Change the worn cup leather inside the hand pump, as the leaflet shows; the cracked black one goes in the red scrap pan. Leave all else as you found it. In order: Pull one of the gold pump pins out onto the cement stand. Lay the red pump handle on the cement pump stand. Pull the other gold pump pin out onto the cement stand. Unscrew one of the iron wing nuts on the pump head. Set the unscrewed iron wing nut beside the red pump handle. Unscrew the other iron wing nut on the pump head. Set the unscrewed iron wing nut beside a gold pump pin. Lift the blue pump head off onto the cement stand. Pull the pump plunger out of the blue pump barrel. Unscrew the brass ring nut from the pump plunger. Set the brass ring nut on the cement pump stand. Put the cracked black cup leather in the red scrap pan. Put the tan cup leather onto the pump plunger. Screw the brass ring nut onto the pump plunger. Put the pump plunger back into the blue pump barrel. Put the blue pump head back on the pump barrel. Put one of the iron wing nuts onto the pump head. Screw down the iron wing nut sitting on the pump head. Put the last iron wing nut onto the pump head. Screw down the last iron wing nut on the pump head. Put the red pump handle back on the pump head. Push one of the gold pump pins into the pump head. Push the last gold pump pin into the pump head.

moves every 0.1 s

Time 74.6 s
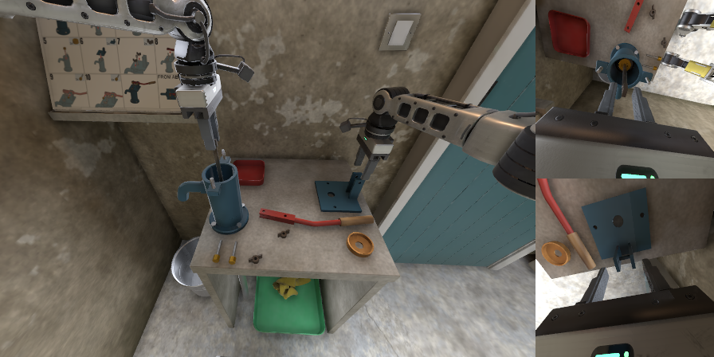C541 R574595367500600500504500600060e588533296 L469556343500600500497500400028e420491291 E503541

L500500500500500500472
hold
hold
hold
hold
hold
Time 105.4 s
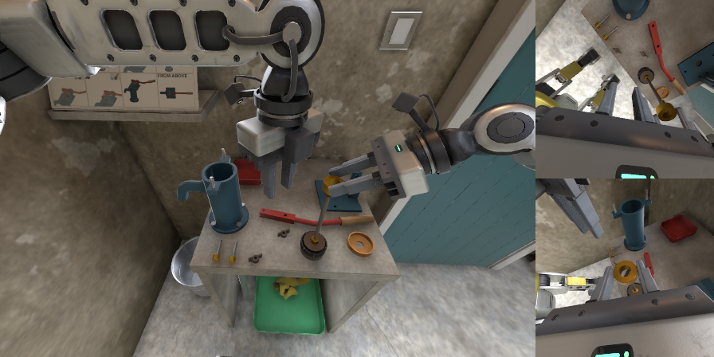C541 R530560316422559520524500597039e626532256 L505558308500600500579500561028e433504302 E503541

R528490485500507500500 L500500499500455500500
R535505481500508501500 L500500499500455500500e500488495
R534520482500508501500 L500501500500457499535
R522535488500506500500 L502508500499473495500
R509546495 L504517501499490491500
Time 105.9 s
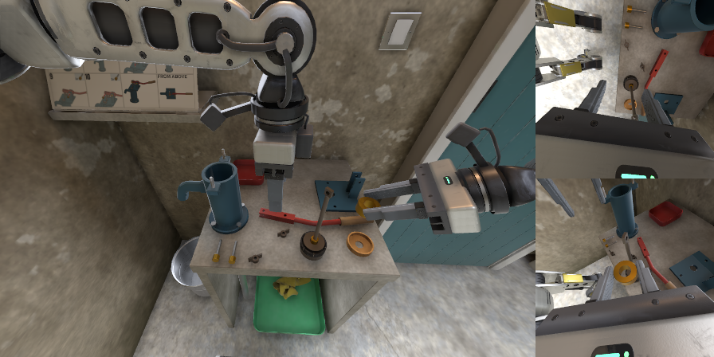C541 R546569308425558531538500593039e630532234 L505560308505600499515500599063e432500301 E503541

R502551500 L505526502499497487500
R500552501 L506531502498498483500
R500551500 L507534501498498481500
R500551500 L507534501498498481500
R500551500e497511518 L508533501498497481500
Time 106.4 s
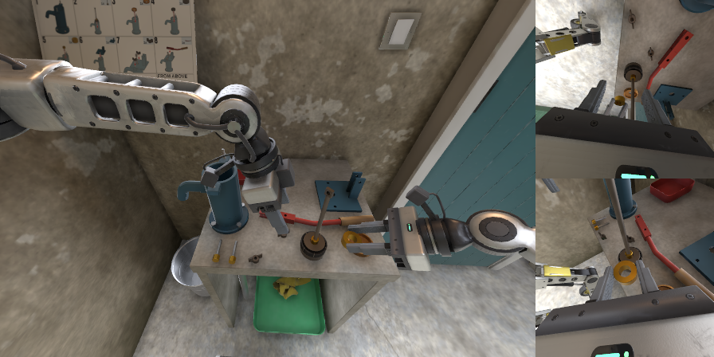C541 R546598308425558530537500593039e630537239 L509578309537593497510499600063e419516302 E503541

R500550500 L507533502499497481500e479533496
R501543500 L507533502499498482500e478533494
R501537499 L507532502498498482500
R501527500 L507531502498496481500
R500517500 L506528503499495481500
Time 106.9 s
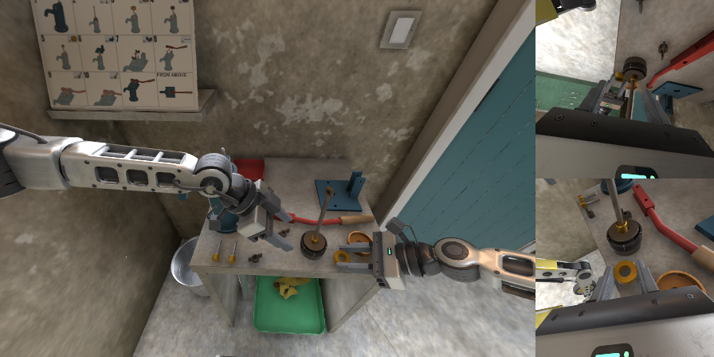C541 R546618308425559530538500593039e627545246 L513595310567574498503500600063e408535298 E503541

R500508500 L507523503500494482500
R500502500 L508518505501492483500
L508515506501490484500
L507512506501490485500
L506509505501492487500
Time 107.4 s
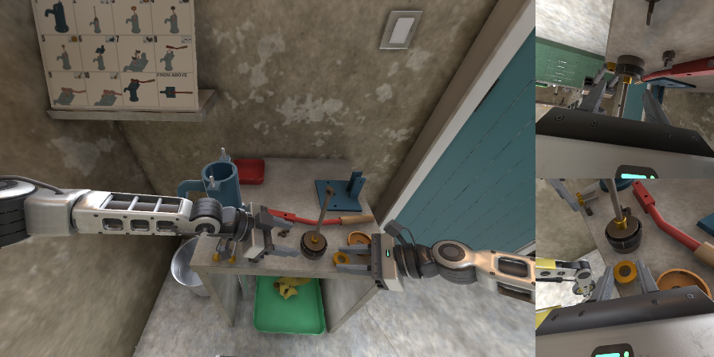C541 R546619308425559531538500593039e627546247 L517604313586550511487500599063e403553292 E503541

L504507504501494490500
L502503502500496495500
hold
hold
hold
hold
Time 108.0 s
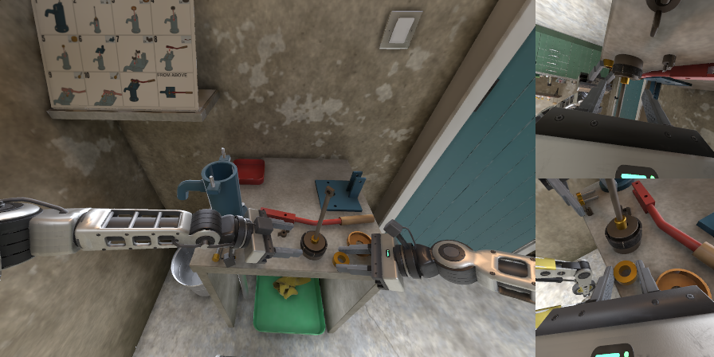C541 R546619308425559531538500593039e627546247 L518605314588544516482501598063e402560288 E503541

R500501500500500500519
hold
hold
hold
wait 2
R500492500 L515503504501500499500
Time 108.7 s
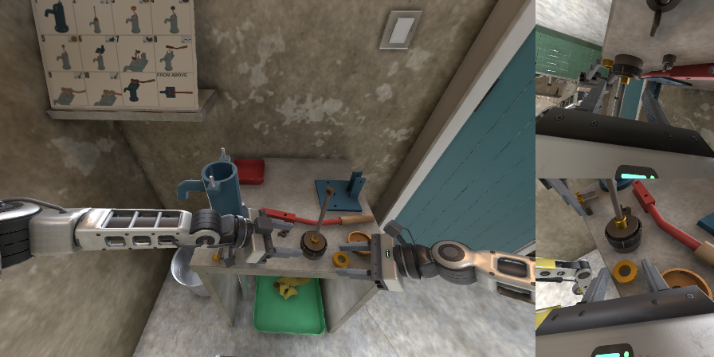C541 R546619308425559531538500593058e627546247 L518605314588544515483501598063e402560288 E503541

R500484501500499500528 L530507507
R498480506500496500500 L533509507e530517509
R496478511500492500500 L528510506
R495482513500491500500 L517510504
R496488511500492500500 L508507502
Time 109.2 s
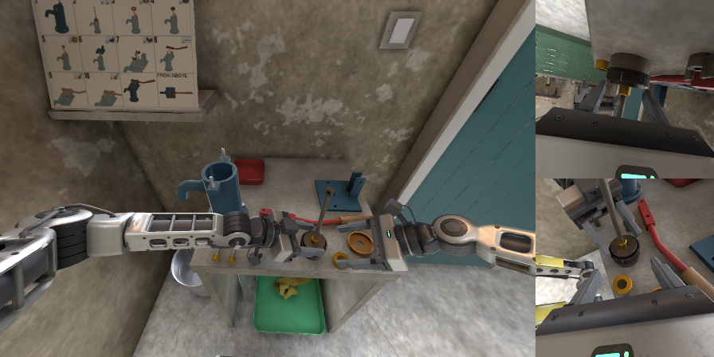C541 R544609312422559522527500596086e627543249 L533611317589543516483500598063e416568291 E503541

R497493506500495500500 L502504501
hold
R500500501
L500500500500500501482
hold
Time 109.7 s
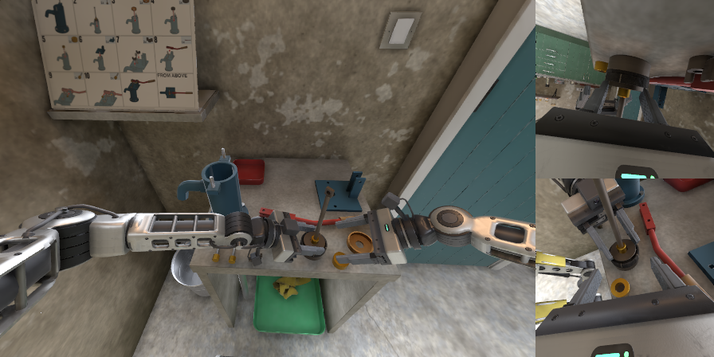C541 R544608313422559520524500597086e626543251 L533611317588544516483500598051e417569292 E503541

hold
hold
hold
L500500500500500499492
hold
L500500500500500500500
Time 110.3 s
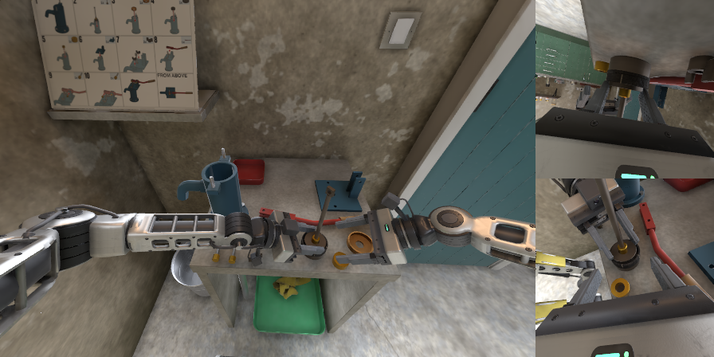C541 R544608313422559520524500597086e626543251 L533611317589543516483500598051e417569292 E503541

hold
hold
L500488500
L500474500
L500461500
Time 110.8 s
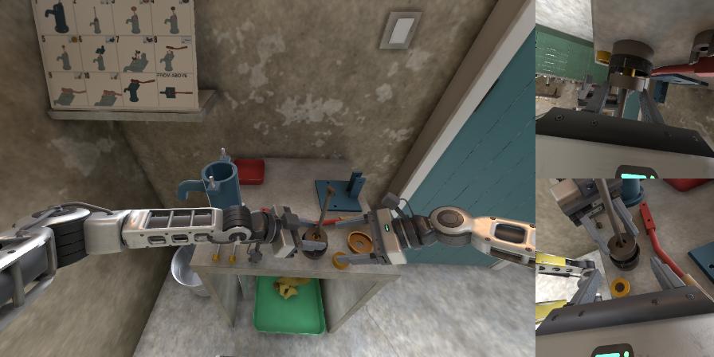C541 R544608313422559520524500597086e626543251 L533606317589544516483500598051e415568292 E503541

L500453500e494483506
L500449500e495479509
L501449500e497478510
L500450500e499476510
L500451500e499476509
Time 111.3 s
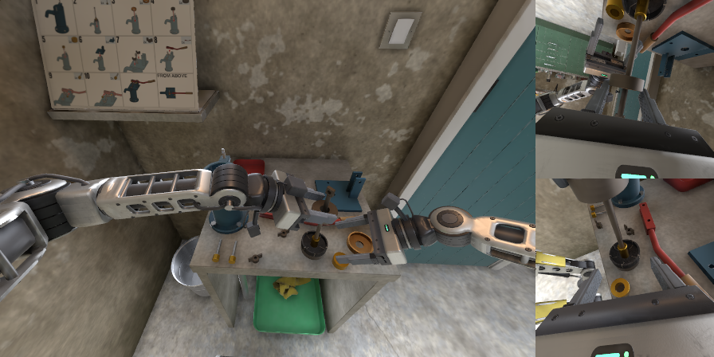C541 R544608313422559520524500597086e626543251 L533576317588544516483500598051e413557296 E503541

L500457500e500478508
L500463500
L500466500
L499468500
L489477498
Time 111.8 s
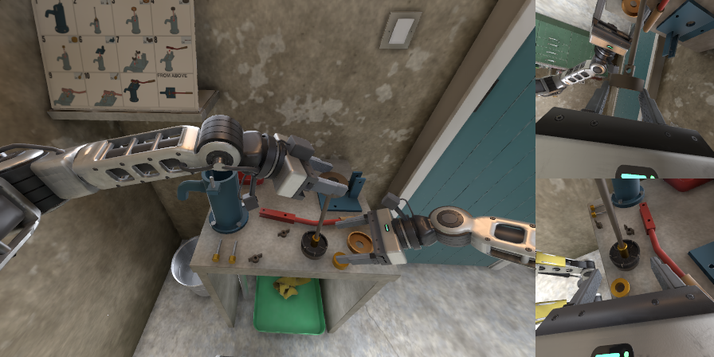C541 R544608313422559520524500597086e626543251 L532557317589544515483500599051e413546300 E503541

L477487497
L468497495
L465503494e466498478
L471504495e472497480
L480504496e480498485
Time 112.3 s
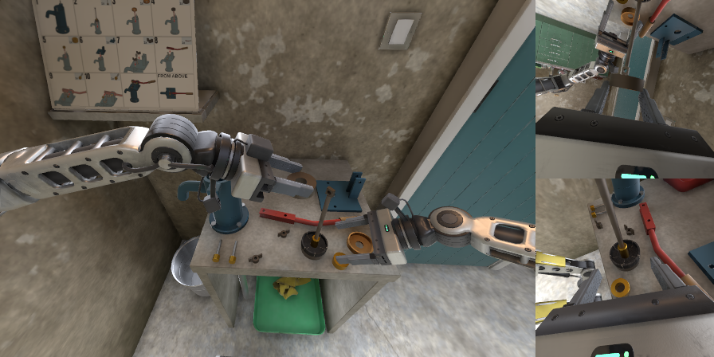C541 R544608313422559520524500597086e626544251 L516557314589543516483500598051e399544291 E503541

L490503498
hold
hold
R490504502
R480509505
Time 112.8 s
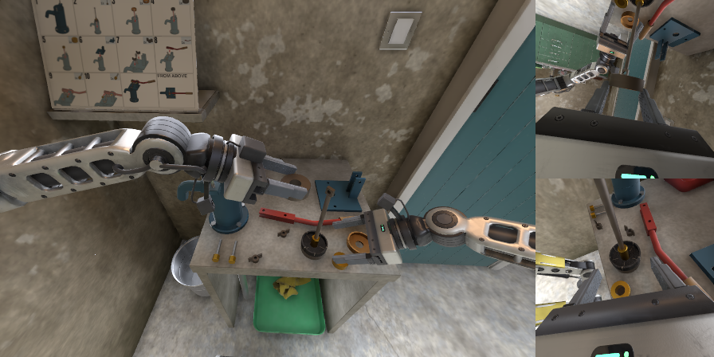C541 R541609314422559520524500597086e626544253 L514557314589544516483500598051e396544289 E503541

R475511507
R475511507
R479509506
R485507504
R492503502
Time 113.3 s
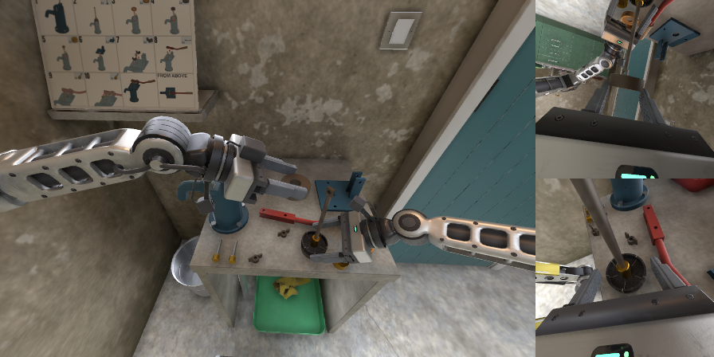C541 R530614317421559520524500597086e620549262 L514557314589544516483500598051e396544289 E503541

hold
R500500500
R500500499500500500473
hold
hold
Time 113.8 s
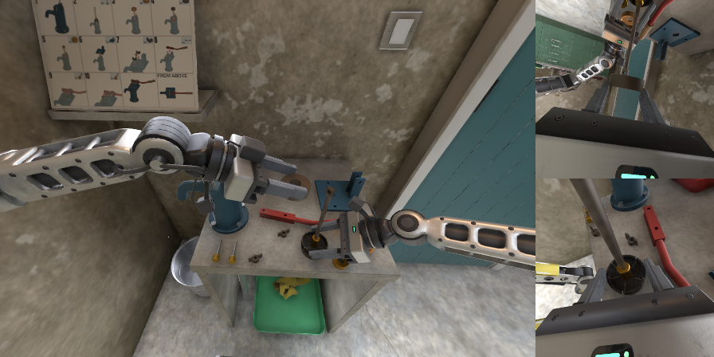C541 R530614317422559520524500597065e620549263 L514557314589544516483500598051e396544289 E503541

hold
hold
hold
R500488500500500500495
R500474500e504484499
R500462500e506477497
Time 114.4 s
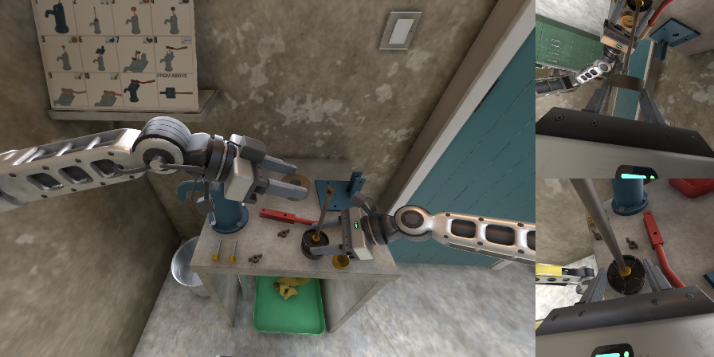C541 R530609317422559520524500597062e621545262 L514557314589544516483500598051e396544289 E503541

R500454500e507476494
R500450500e506477493
R500449500
R500449500
R500451500
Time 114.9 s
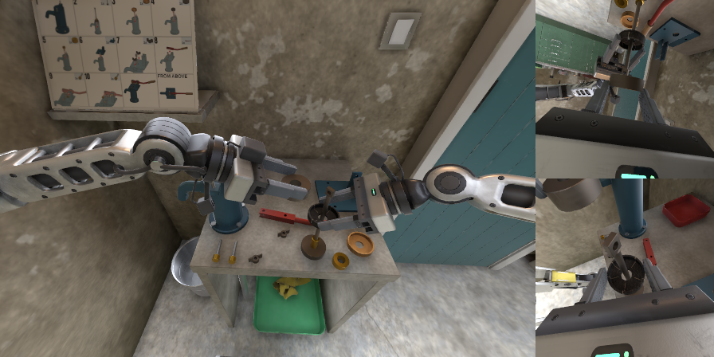C541 R530582317422559520524500597062e625533258 L515557314589544516483500598051e396544289 E503541

R500456500
R499462500
R499465500
R500468503
R504478518500502500500e496491508
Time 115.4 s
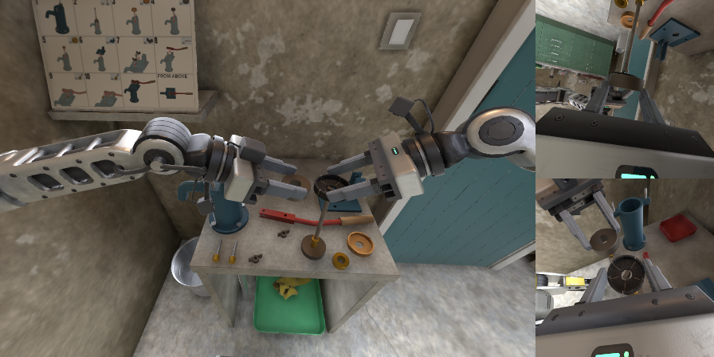C541 R530560318422559520524500597062e625528257 L514557314589544516483500598051e396544289 E503541

R508488536500505500500e493492515
R511497548500506500500e490497521
R512503553500507500500e487500525
R512508554500508500500e486502525
R513511554501509500500e485503524
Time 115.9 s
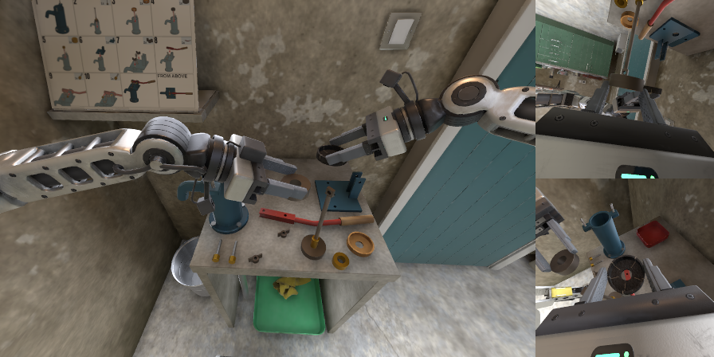C541 R536559343424559528535501594062e619526269 L514557314589544516483500598051e396544289 E503541

R513516553501510500500
R512524551500512500500
R511531547500513500500
R511537542501514500500
R511541540501515500500 L500499500500500499500
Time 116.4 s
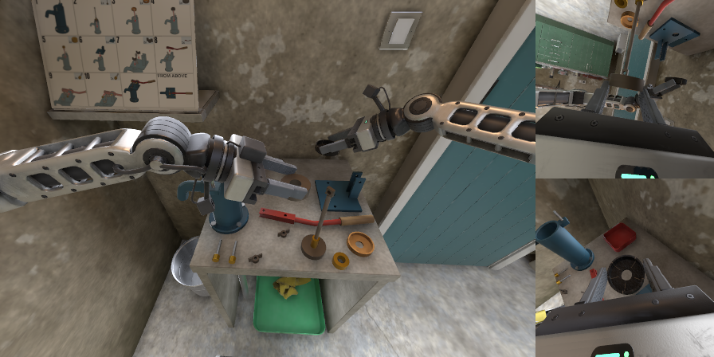C541 R542573370432559544554500584062e610532280 L514557314589544516483500598051e396544289 E503541

R511542539501515499500
R510542538500515499500 L499500500
R510540536500514500500e475518518
R509533529501512500500
R507524520501509499500
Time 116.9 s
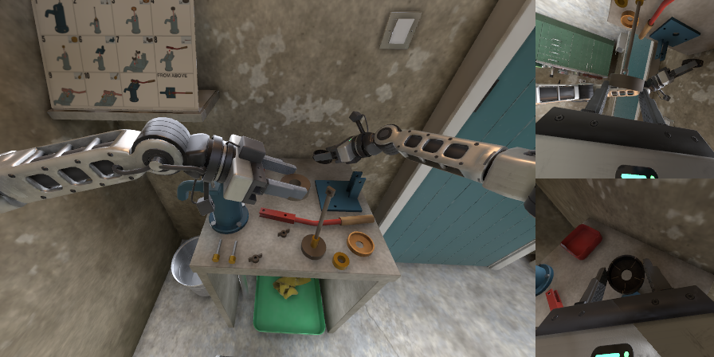C541 R547593389445559560574500567062e598542290 L514557314589543516483500598051e396544288 E503541

R503513510
hold
hold
hold
hold
B500500504
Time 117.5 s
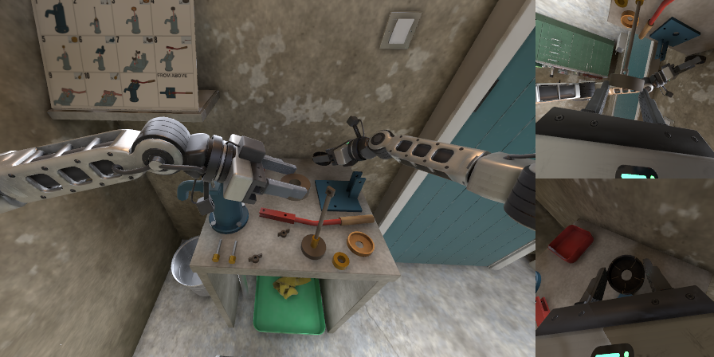C541 R548597392448559562576499564062e595544291 L514557314589543516483500598051e396544289 E503541

B500500516
R500500500 B500500532
R498500500 B500500547
L499499500 B500500558
R498500501 L499499500 B500500564
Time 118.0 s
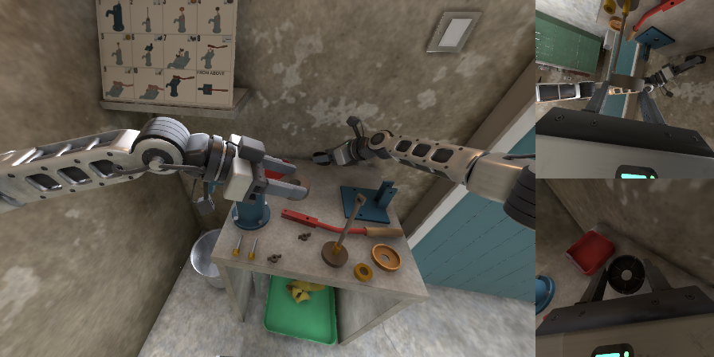C541 R548597392448559562576499565062e595544291 L514557314589543516483500598051e396544288 E503541

B500500566
B500500563
B500500556
B500500545
R501499499 B500500530
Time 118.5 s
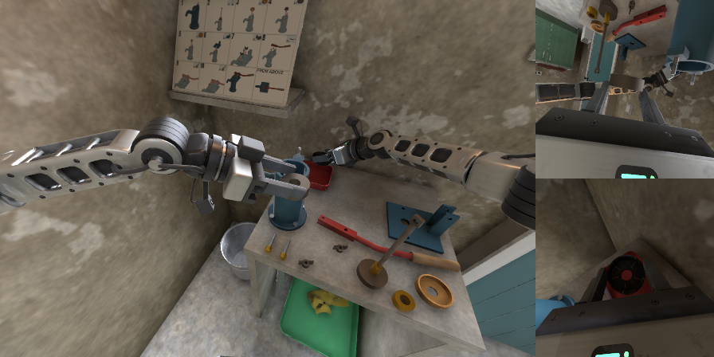C541 R547597392448559562576499564062e596544290 L514557314589543516483500598051e397544290 E503541

B500500514
R503500499 L501500500
L501500500
hold
hold
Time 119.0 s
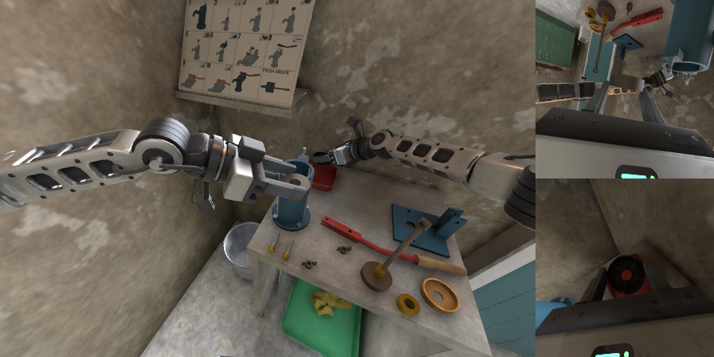C541 R548597392448559562576499565062e595544291 L514557314589543516483500598051e396544289 E503541

R501515500
R502530500
R501538500500501500500
R501537500
R500531500
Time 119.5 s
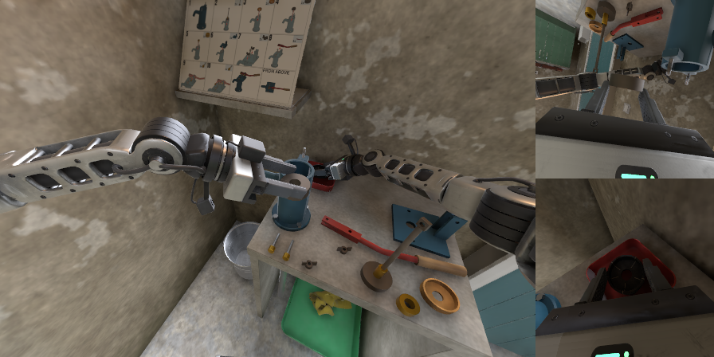C541 R549614392449559562577499564062e590555291 L514557314589543516483500598051e396544289 E503541

R501523500
R501513500
hold
hold
hold
R500500500500500500513
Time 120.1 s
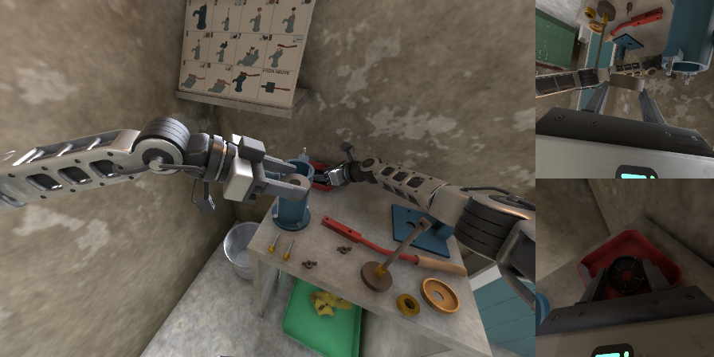C541 R549618392449559563577499564062e586559291 L514557314589543516483500598051e396544289 E503541

hold
hold
hold
R499493500
R499482500
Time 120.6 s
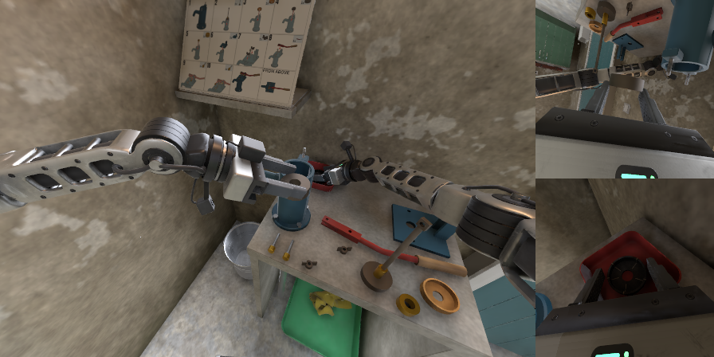C541 R548616392449559562577499564075e587559291 L514557314589543516483500598051e396544288 E503541

R501470500
R501461500e518470500
R500462500
R500470500
R500481500
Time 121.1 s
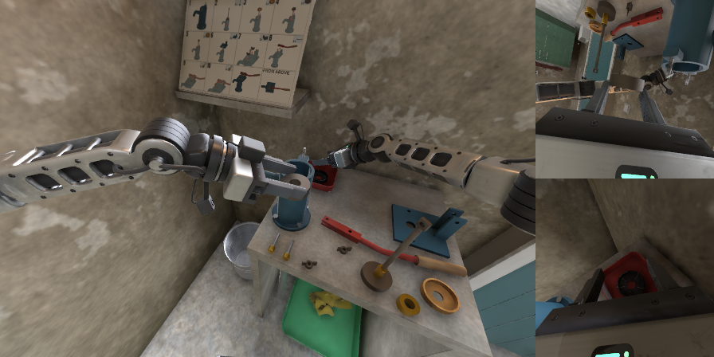C541 R549598392449559563577499564075e595546291 L514557314589543516483500598051e396544289 E503541

hold
hold
hold
R500500500
B500500499
B500500491
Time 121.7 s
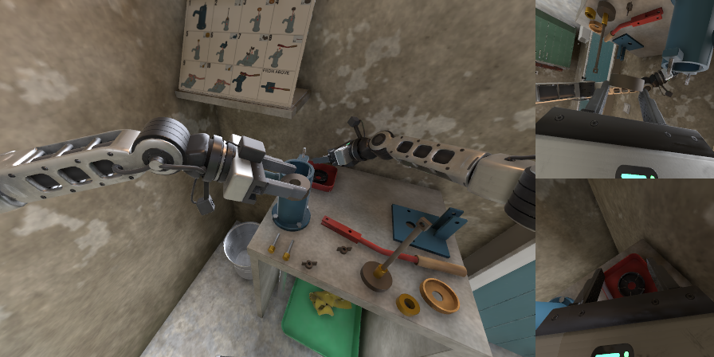C541 R549597392449559563577499564075e596544291 L514557314589543516483500598051e396544289 E503541

B500500476
R502500499 B500500460
B500500448
L501500500 B500500439
R501500500 L501500500 B500500434
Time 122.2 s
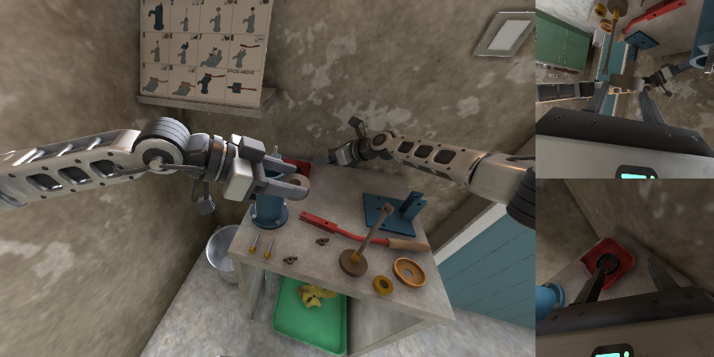C541 R549597392449559563577499564075e596544290 L514557314589543516483500598051e396544289 E503541

R501500500 B500500434
B500500439
B500500449
B500500461
R498500500 L499499500 B500500476
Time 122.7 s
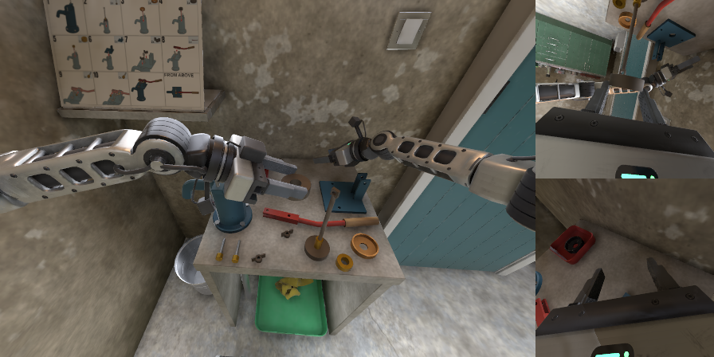C541 R549597392449559563577499564075e597545289 L515557314589543516483500598051e397544290 E503541

hold
R498499501 L498499500
hold
R500500500
hold
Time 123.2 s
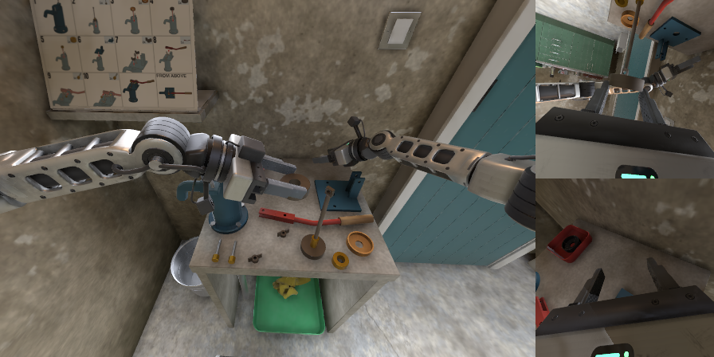C541 R549597392449559563577499564075e596544291 L514557314589543516483500598051e396544288 E503541

hold
R502500489500498500511
R505501476500496500500
R507502465500494500500
R508502457500492500500
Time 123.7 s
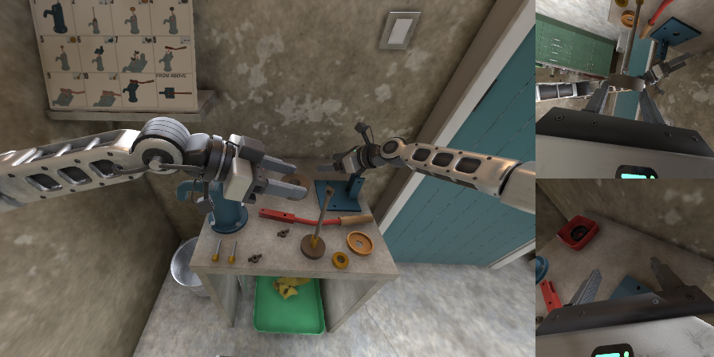C541 R551597382445559560573499568086e604543285 L514557314589543516483500598051e396544288 E503541

R509502452500491500500
R510502451500491501500
R510503450499490501500
R509503450499490500500e523497466
R509502450500491500500e520496467
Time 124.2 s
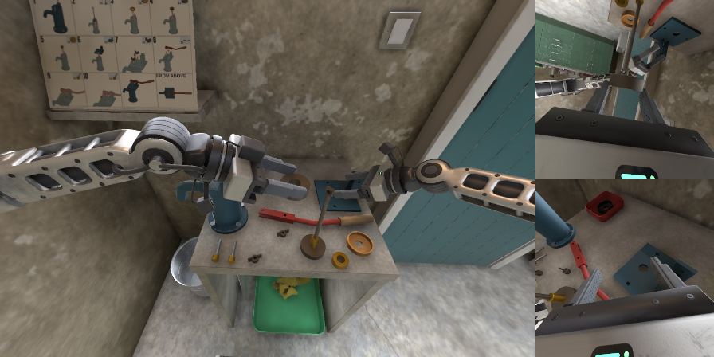C541 R557599353435559548560500580086e620543266 L514557314589543516483500598051e396544288 E503541

R509503451500491500500e518497465
R510507452499492500500e515497466
R511510453500493501500
R511517456500495501500
R510522460
